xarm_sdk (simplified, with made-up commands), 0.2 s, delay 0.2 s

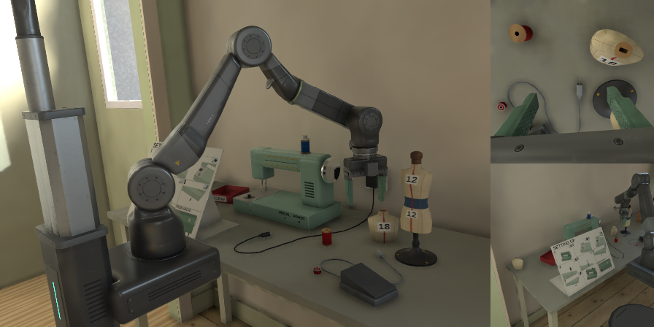R 547 -329 156, 0 0 -100, 85 -53 0, 85. Base. Camera -447 -937 524, 65 73 -21, 73 -68 -8
arm.set_servo_cartesian([547.3, -328.9, 155.9, -179.9, -0.2, 58.3])
arm.set_gripper_position(654)
base.move(0.0, 0.0, 0.0)

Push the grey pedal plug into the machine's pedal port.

arm.set_servo_cartesian([505.3, -351.9, 83.5, -180.3, 0.2, 55.4])
base.move(0.0, 0.1, 0.0)
